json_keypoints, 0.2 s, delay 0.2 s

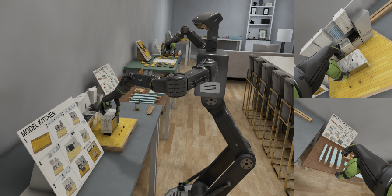R 301 -498 318, 1 -1 -100, 98 -17 1, 67, tips 15 5 125, 24 88 126, 6 88 125, -10 40 66, -22 39 59. L 531 314 99, 2 -1 -100, -100 0 -2, 53, tips 15 -13 124, 23 -80 125, 6 -80 125, -10 -43 56, -22 -42 51. Base. Camera 131 1687 598, 14 -95 -28, -99 -16 4
{"right": {"points": [299.5, -497.0, 437.7, 257.7, -490.3, 317.2, 343.9, -505.4, 318.3], "thumb": [14.7, 5.4, 124.6], "index": [24.0, 88.1, 125.6], "middle": [6.2, 87.8, 125.2], "ring": [-9.8, 40.0, 65.8], "little": [-21.5, 39.4, 59.2]}, "left": {"points": [528.3, 314.8, 219.2, 494.4, 313.7, 98.6, 566.9, 313.5, 100.0], "thumb": [14.9, -12.5, 124.5], "index": [23.5, -79.9, 125.2], "middle": [5.7, -80.2, 125.1], "ring": [-10.0, -43.3, 55.5], "little": [-21.8, -41.5, 50.7]}, "base": [0.0, 0.0, 0.000]}

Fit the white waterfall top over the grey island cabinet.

{"right": {"points": [299.6, -497.3, 437.6, 257.6, -490.6, 317.1, 344.2, -505.8, 318.1], "thumb": [14.8, 5.0, 124.5], "ring": [-9.8, 39.9, 65.3], "little": [-21.3, 39.5, 59.3]}, "left": {"points": [529.0, 314.8, 212.5, 501.5, 313.1, 92.2, 559.3, 313.0, 92.8], "thumb": [16.0, -35.0, 121.1], "index": [22.7, -68.6, 123.9], "middle": [6.2, -69.9, 122.9], "ring": [-10.2, -43.6, 55.3], "little": [-21.3, -41.1, 51.3]}, "base": [-0.1, 0.0, 0.000]}
